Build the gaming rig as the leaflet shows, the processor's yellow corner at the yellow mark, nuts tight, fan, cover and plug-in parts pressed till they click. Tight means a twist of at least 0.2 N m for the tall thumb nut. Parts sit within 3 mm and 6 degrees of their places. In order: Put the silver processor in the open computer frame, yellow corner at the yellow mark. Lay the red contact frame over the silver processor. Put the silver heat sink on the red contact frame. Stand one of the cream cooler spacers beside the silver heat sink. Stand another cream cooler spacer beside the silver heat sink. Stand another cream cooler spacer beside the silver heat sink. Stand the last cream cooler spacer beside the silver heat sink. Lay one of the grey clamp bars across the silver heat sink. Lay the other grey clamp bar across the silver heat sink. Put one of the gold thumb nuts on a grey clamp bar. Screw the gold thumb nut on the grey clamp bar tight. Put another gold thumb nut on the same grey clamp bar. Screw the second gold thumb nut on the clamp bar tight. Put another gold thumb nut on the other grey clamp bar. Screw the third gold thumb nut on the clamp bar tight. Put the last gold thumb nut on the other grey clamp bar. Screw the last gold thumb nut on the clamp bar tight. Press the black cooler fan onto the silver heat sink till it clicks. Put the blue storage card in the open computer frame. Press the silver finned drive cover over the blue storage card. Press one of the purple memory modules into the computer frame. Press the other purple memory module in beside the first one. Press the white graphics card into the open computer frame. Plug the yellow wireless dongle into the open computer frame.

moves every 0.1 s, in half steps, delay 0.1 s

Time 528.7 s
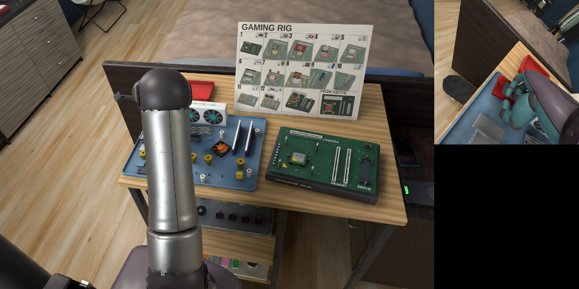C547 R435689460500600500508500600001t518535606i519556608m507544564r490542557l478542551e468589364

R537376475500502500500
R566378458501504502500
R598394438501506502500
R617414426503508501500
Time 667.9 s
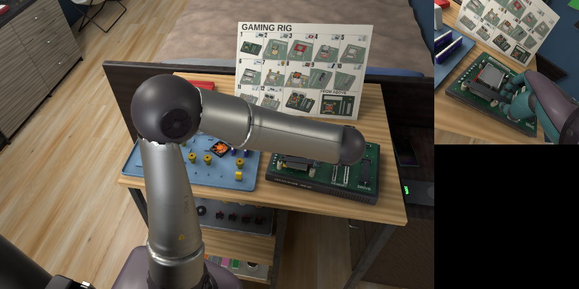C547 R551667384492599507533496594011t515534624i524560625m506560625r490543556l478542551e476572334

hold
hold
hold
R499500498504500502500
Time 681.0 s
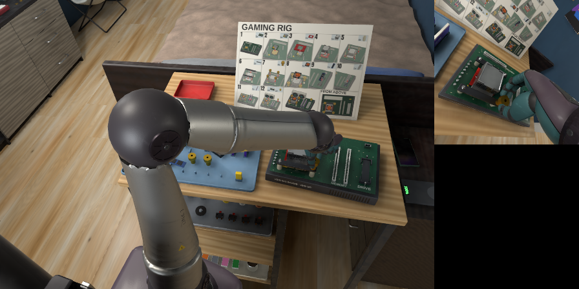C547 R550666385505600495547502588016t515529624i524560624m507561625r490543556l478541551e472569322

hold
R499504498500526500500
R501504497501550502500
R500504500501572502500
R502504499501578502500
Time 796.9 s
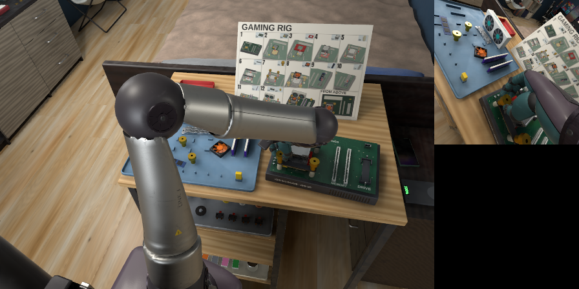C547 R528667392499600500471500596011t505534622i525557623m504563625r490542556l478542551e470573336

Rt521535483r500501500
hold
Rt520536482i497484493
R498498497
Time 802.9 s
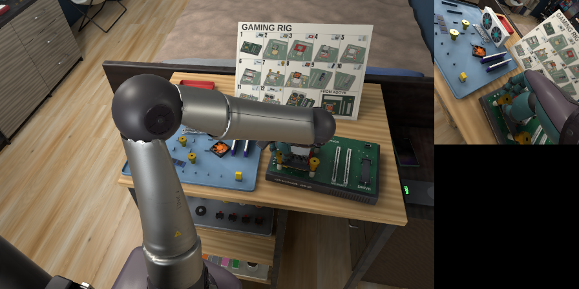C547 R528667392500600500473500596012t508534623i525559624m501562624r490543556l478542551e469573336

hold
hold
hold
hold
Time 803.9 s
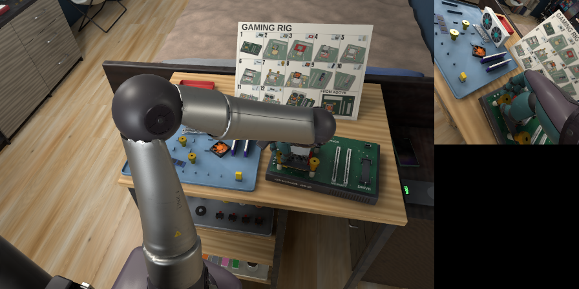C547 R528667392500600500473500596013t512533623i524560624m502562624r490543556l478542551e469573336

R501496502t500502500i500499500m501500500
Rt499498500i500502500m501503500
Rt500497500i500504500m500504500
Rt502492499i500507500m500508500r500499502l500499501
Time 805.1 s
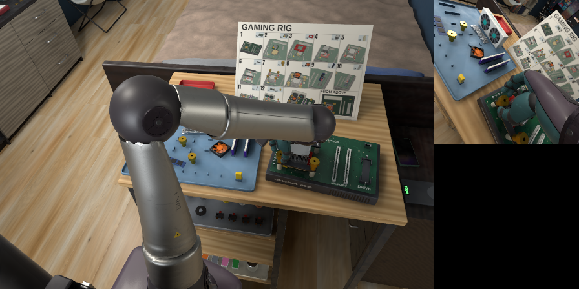C547 R528665392500600500474500597031t515523624i524570625m506570625r490540565l478540557e469572334

hold
hold
Rl501499501
hold
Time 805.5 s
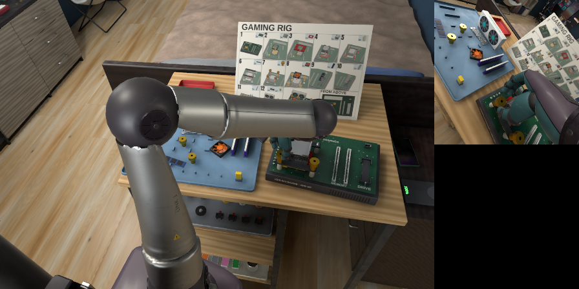C547 R528662392500600500474500597031t515523624i524570625m506570625r490540566l479539560e468571332

hold
R485492502t500498500i500502500m500502500
R465486507
R433484517500498500500
R408488526
R388494531
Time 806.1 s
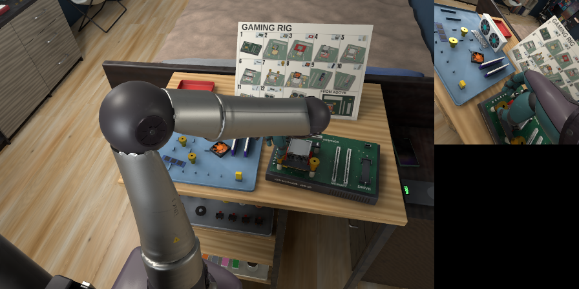C547 R524661394500600500474500597035t515522624i524571626m506572625r490540566l479539560e467570327

R377502533501498502500
R374508532
R374514535500496500500
R374520535
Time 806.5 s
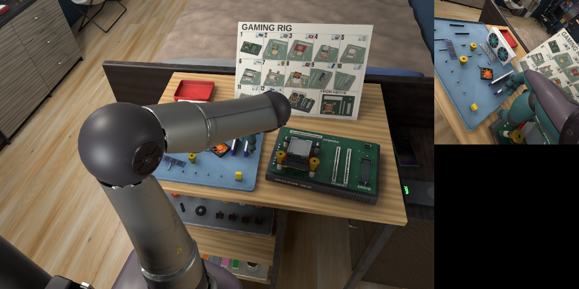C547 R504661399500600500473500596035t515522624i524572626m506572625r490540566l479539560e466568314

R374526535
R377534533501498502500
R382540532501498502500
R391554529e465504542
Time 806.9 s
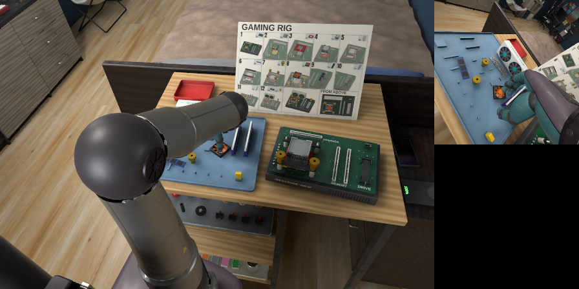C547 R483665405500600500471501596035t515522624i524572626m506572625r490540566l479539560e466568310

R405564525502498499500
R433566517
R463558508
R485536502501500502500
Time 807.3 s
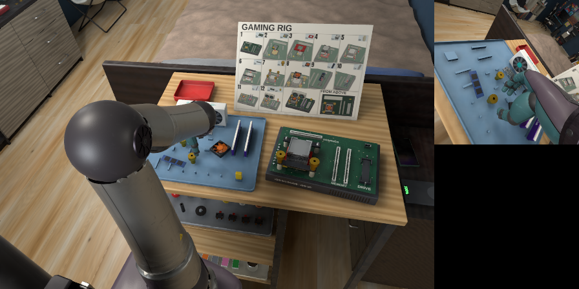C547 R466675410501600500470501595035t515522624i524572626m506572625r490540566l479539560e460569318

hold
hold
hold
hold
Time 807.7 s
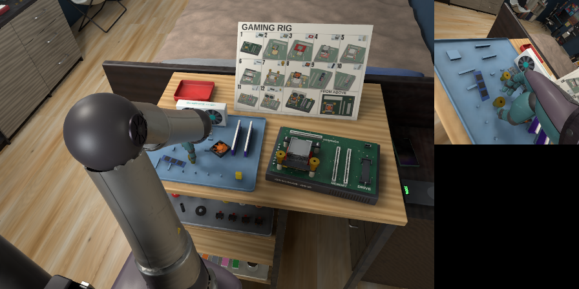C547 R464680411500600500470500595035t515522624i524572626m506572625r490540566l479539560e458569322

hold
R502510496
R502520496
R502526496
R501522497
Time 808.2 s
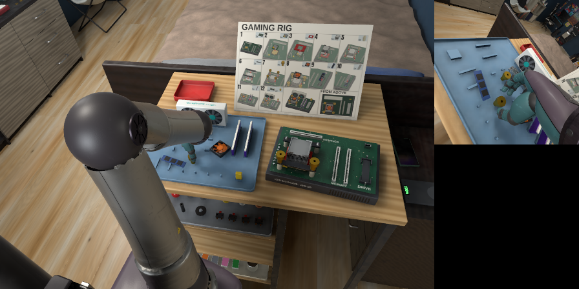C547 R464681410500600500470500595035t515522624i524572626m506572625r490540566l479539560e458570323

R501514497
hold
hold
hold
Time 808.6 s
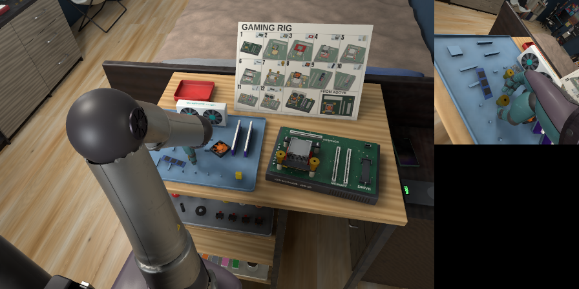C547 R464684410500600500470500595035t515522624i524572626m506572625r490540566l479539560e458570326

Rt500505500i500495500m500495500
hold
Rt500505500i500494500m500495500
Rt500504500i500494500m500495500
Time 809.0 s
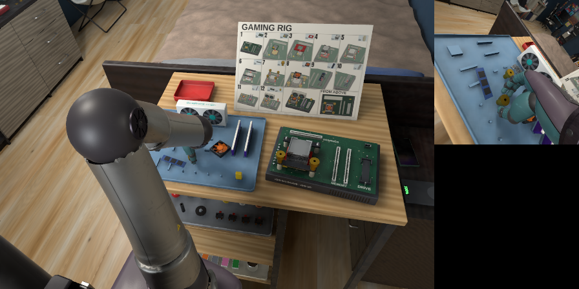C547 R464684410500600500470500595027t515526624i524567626m506567625r490540566l479539560e458570326

Rt500503500i500494500m500495500
Rt500504500i500494500m500495500
Rt500501500i500494500m500497500
Rt500502499i500498499m500498499
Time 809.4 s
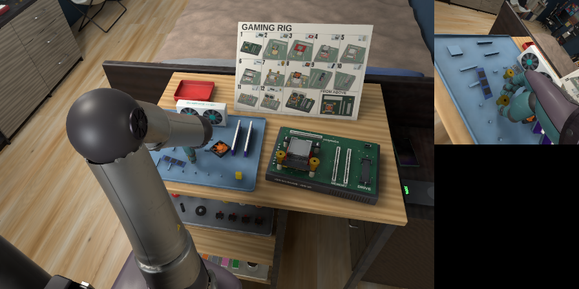C547 R464684410500600500470500595019t515528624i524561626m506563626r490540566l479539560e458570326

Rt501509498i499496498m500496498r500500498l500500498
Rt502516495i499494497m500493496r500500497l500500497
Rt502518495i499493498m500493497l501500497
R502494499i499492498m500492497r500500497l501501497
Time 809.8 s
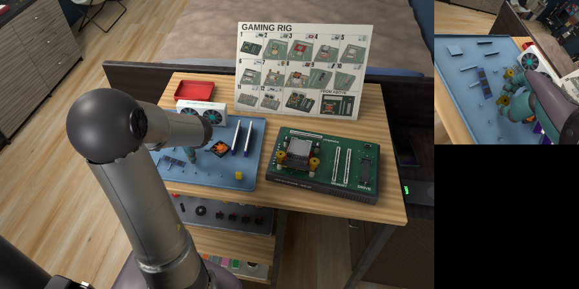C547 R464684410500600500470500595016t515529624i524560625m506562625r490540564l479539558e458570326

R502488499r500500497
R502482499i498492497l500500498
R501480497r499500497l500500498
hold
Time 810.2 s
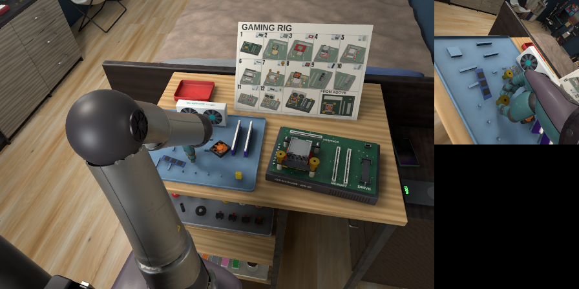C547 R464683411500600500470500595016t515530624i524560625m507562625r491540561l479540555e458570325

R501492497r500501497l500501498
hold
hold
R504478500r499501498l500501498
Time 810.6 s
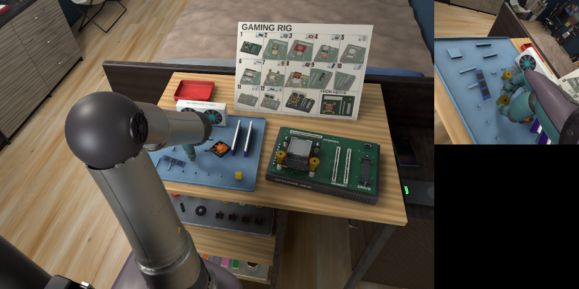C547 R464682410500600500470500595016t515530624i524560625m507562625r490541558l479540553e458570323

R511454498500498500500
R533424496500496500500
R558410495500492500500r500502499
R589408493499490498500
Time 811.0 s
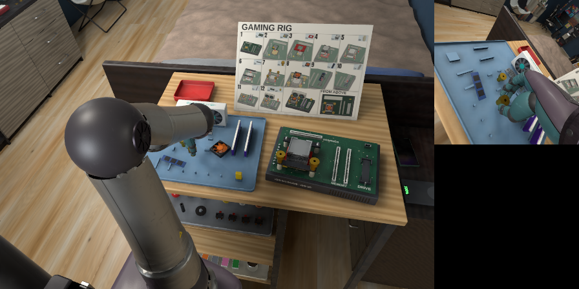C547 R467674410500600500469500595016t515530624i524560625m507562625r490542556l478541551e460569319

R608416493499488498500
R623428491499486498500
R629438492499484498500
R635448491501484497500e490508560
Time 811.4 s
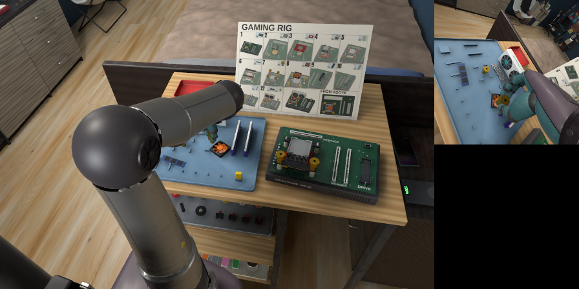C547 R484660409501600500462501593016t515530624i524560625m507562625r490543555l478541551e464568314

R636456492501482497500
R637462491501482497500
R640468492499482498500
R642474491499484498500
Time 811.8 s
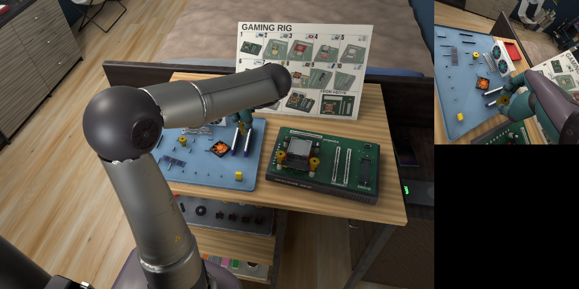C547 R507652408502600500453501588016t515530624i524560625m507562625r490543555l478541551e463570325

R642480491500484500500
R642484491502482499500e572546599
R644490490501482497500e587552592
R644496490501482497500e599558582
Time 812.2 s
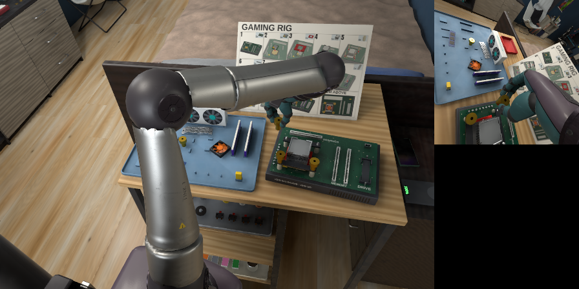C547 R531649407503600501444501583016t515530624i524560625m507562625r490543555l478541551e472575343

R639506490501484497500e609562567
R614534491502486499500e598560553
R582564492e576552540
R544576495500494500500e547538530
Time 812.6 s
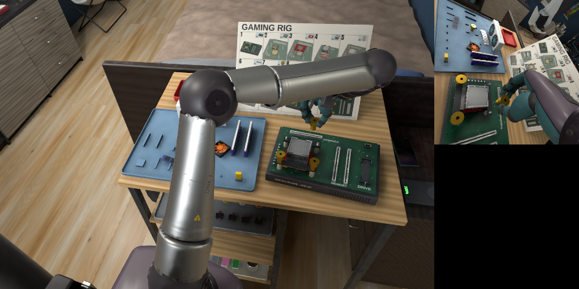C547 R553652406504600501437502577016t515530624i524560625m507562625r490543555l478541551e489585355

R520570497e522524521
R503544498e508514514
R499522498
hold
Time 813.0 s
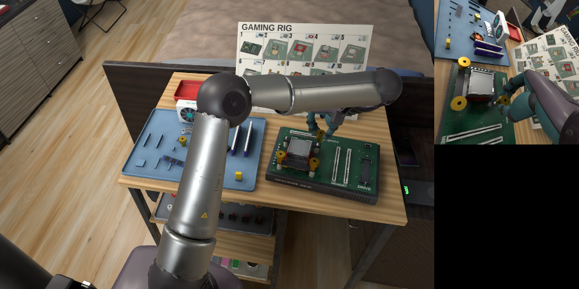C547 R557662406504600501435502576016t515530624i524560625m507562625r490543555l478541551e495591359

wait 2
R500502500499500498500
R500506500
R500508500
R499506498
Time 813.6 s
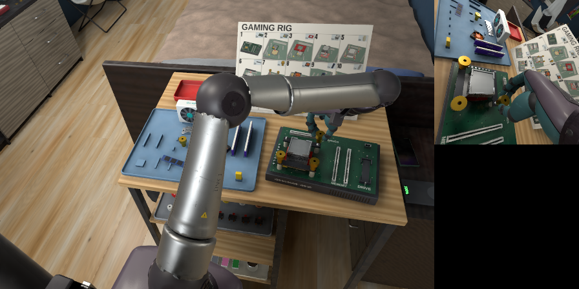C547 R557663406504600501435502576016t515530624i524560625m507562625r490543555l478541551e495591360

R499506498
R499506498
R499510498
R499512498
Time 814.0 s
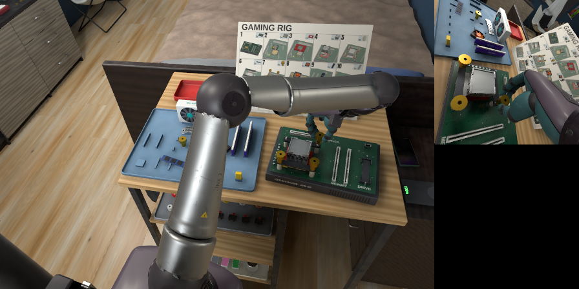C547 R557665406505600501435503576016t515530624i524560625m507562625r490543555l478541551e495591360

hold
hold
hold
R500502500500538500500
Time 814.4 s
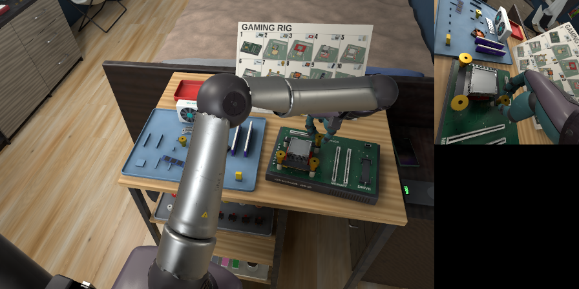C547 R557666406505600501435503576016t515530624i524560625m507562625r490543555l478541551e495592360

R500502500500574500500e444470489
R500502500500604500500
R500502500500612500500
R500502500500614500500e403472487
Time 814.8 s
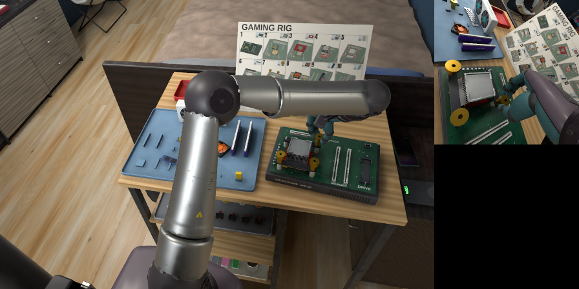C547 R557666406504600499463503593016t515530624i524559625m507562625r490543555l478541551e488588359

R500502500500616500500
R500502500499616498500e394500511
R500502500499610498500
R500502500501578497500
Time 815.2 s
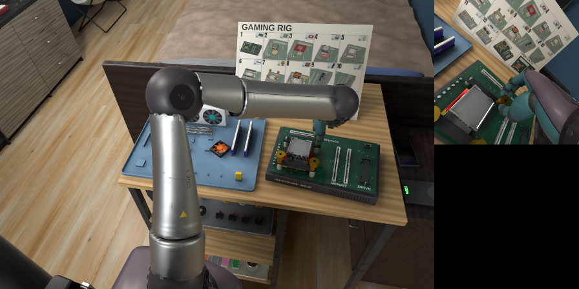C547 R557666406502600496528503596016t515530624i524559625m507562625r490543555l478541551e472584357

hold
Rt503517495i499494498
R499502498500504500500
hold
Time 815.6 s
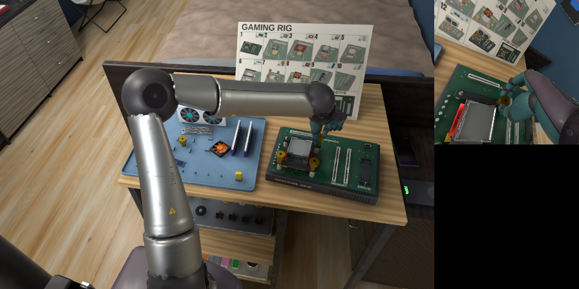C547 R557666406502600496558502581016t514530624i524559625m507562625r490543555l478541551e463586360

hold
hold
R499500498t501509498i499497499m499496498
R499496498501492502500t500499500i500499500m500499500
R500486496503454505500t500498500i500502500m500502500e546482476
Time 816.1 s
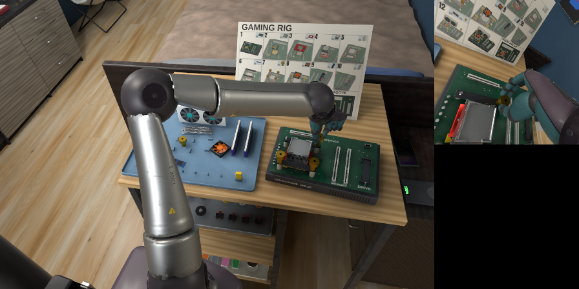C547 R557666406502600496559502581017t514529624i524560625m506562625r490543555l478541551e463586360

R500474493507408507500t500496500i500504500m501504500e593476464
R504468491508372505500t500496500i500505500m500504500e624488473
R505472492507356503500t500498500m500503500e632512494
R502482496505358501500i500504500m500502500r500499502l500499501e626534515
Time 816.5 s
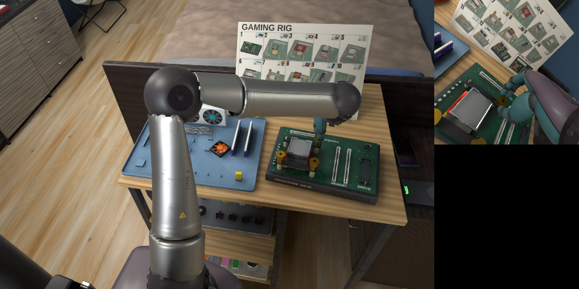C547 R557663406500600498512502599025t514525624i524564625m507567625r490543555l478541551e474583356

R502492496504372502500i500503500r500496504l500498505e614548522
R502496496502410503500i500503500m500501500r500499505l500499504
R500498496501450502500t501500500r500499503
Rr500501504l501499504
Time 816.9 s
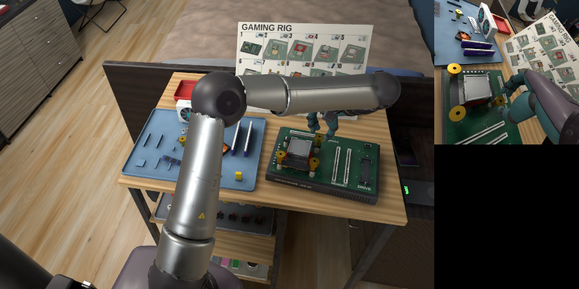C547 R558661406500600500447500585028t514525624i524568625m507568625r490541560l478540555e493589358

Rr500500504l501499504
R499500498l501499504
Rr500500502
R502500499500488500500t500504500i499496500m499495500r500499502
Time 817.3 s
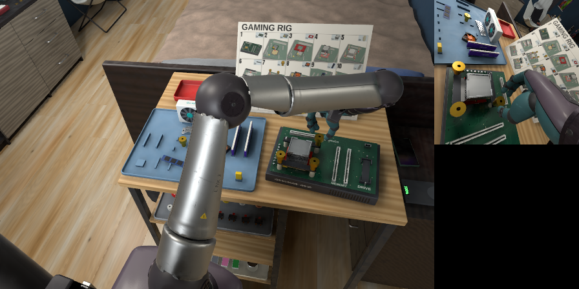C547 R557661406500600500444500583028t515525624i524568625m507568625r490541564l479539559e495590359

R499500498500462500500
R502500499500434500500t500504500i500496500m500495500
R502500499500418500500t500504500i500496500m500495500
R502500499500414500500i500496500
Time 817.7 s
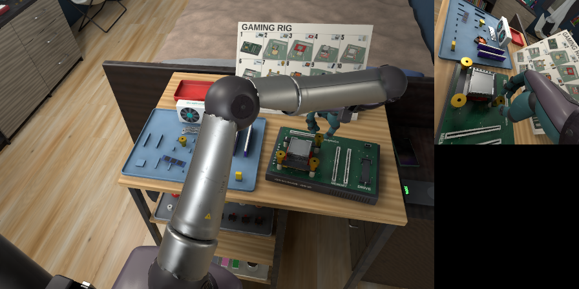C547 R558661406500600500426500567019t515529624i524564625m506563626r490540566l479539560e498593360

R499500498498412501500t500503500e561544507
R499502498498426501500t500501500i500499500m500498499
R499512498501452502500t501509498i499496499m500495498r500500499l500501499e536524497
R499516498501502502500t500502500i500499500m500499500r500500501l500501500
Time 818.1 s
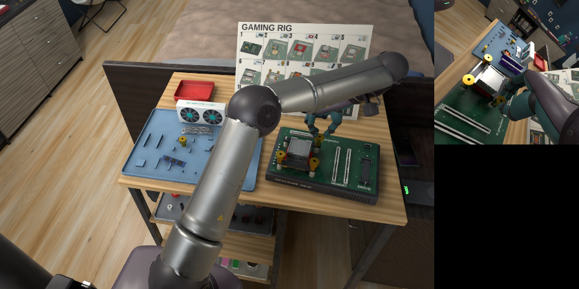C547 R558662406500600500403500526013t515532624i523561625m506559625r490540566l479539560e508600361

R498514497500562500500t500509498i500496499m500496499r500500498l500501498
R498506497500614500500t499497501i501501501m500504502r500500501l500500501
R498506497500642500500i501502501e415418460
R501506497500654500500i501503501m500505502r500500501
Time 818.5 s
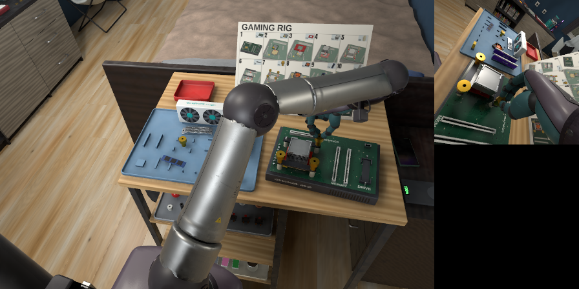C547 R557663406500600500418500557005t515536624i523557625m506556624r490540565l478539559e506596358

R499506498500656500500t500497501i500504501m500505502
R500506496500656500500m500506503e378434462
R499506494500656500500t501497501i499500500m500507503
R499508494500652500500i500499500
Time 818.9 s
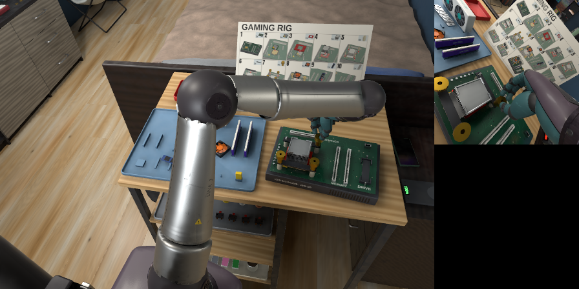C547 R557663406500600500491500600009t514535624i524561626m506557624r490540566l478539560e489583351

R497508495500644500500t502497501m501507504e374494509
R498510497500636500500e369528550
R498510497500630500500m501506504e361572594
R498510497500628500500t500501500e359618626
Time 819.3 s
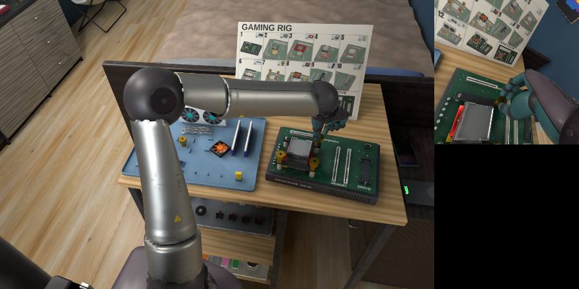C547 R557663406499600499567501574013t515532625i524560626m507559624r490540566l478539560e468580351

R499508498500632500500
R497508499500636500500m500506505
R497508499500642500500m500506505
R499510498500646500500e511674606
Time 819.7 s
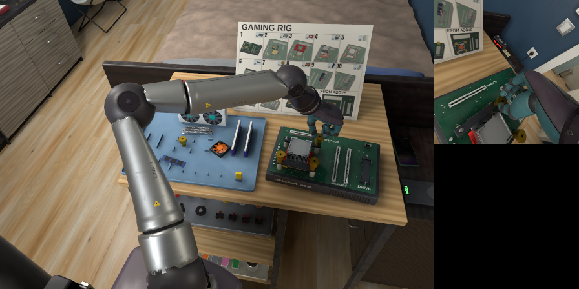C547 R557663406499600500600501509012t515533625i524560626m507560625r490540566l478539560e447602372

R499512498500652500500e559646586
R501512497498654501500m500505503e602608564
R499512498499656503500e636574543
R501514497499656503500e661526519
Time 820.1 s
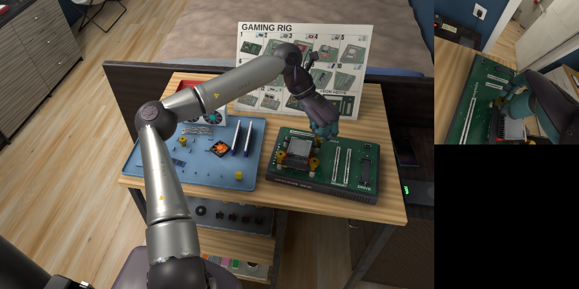C547 R557663406501600500572500430012t515533625i524560626m506561626r490540566l478539560e453626387

R501512497501632502500e646490498
R499510498501586502500m500505503e596478488
Re547486492
hold
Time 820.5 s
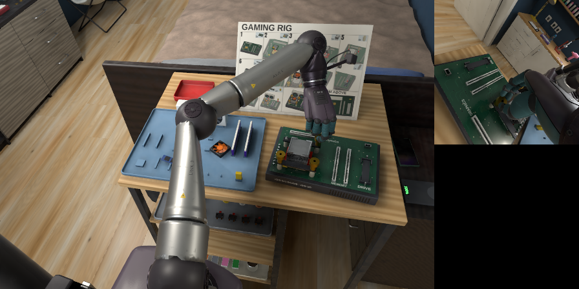C547 R558663406501600499512499401011t515533625i524560626m506559625r490540566l478539560e476628389

hold
Rm500507504
hold
R498502501
R498494501503496501500e494482494
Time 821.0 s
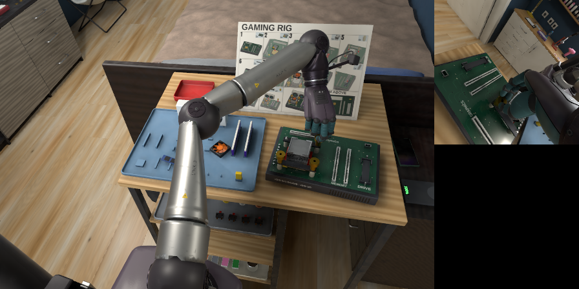C547 R557663406500600499509499400011t515533625i524560626m506559625r490540566l478539560e478627388

R497492499503456501500m500507503e448464492
R499494498503408501500
R496496498502368499500
R498498497501352497500m500498499
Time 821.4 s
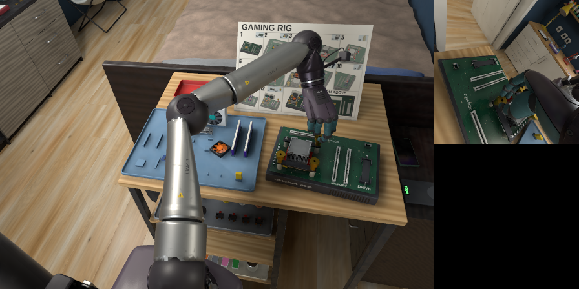C547 R557662407499600500538501408015t515533625i524560626m506566628r490540566l478539560e472622387

R497498495501348497500m500495498
R499498494501348497500m500495498e416382408
R499498494501350497500m500497498
R500500496502352496500m500498499
